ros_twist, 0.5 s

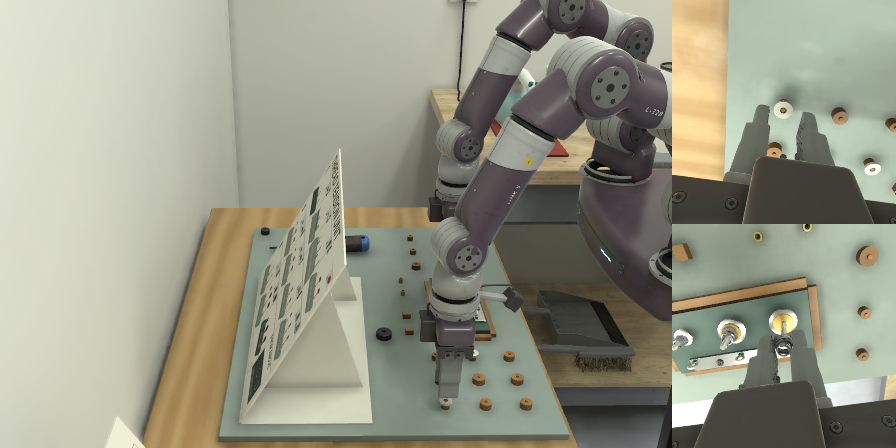R 385 -52 87, 0 0 -100, 2 -100 0, 16. L 434 277 59, 1 0 -100, 0 -100 0, 27. Base. Camera 603 1219 781, -1 -90 -44, -100 1 0

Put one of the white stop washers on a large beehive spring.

right_twist: {linear: {x: 0.000, y: 0.000, z: -0.016}, angular: {x: 0.00, y: 0.00, z: 0.00}}
right_gripper: {position: 0.013}
left_twist: {linear: {x: 0.000, y: 0.000, z: 0.000}, angular: {x: 0.00, y: 0.00, z: 0.00}}
left_gripper: {position: 0.027}
cmd_vel: {linear: {x: 0.000, y: 0.000}, angular: {z: 0.000}}
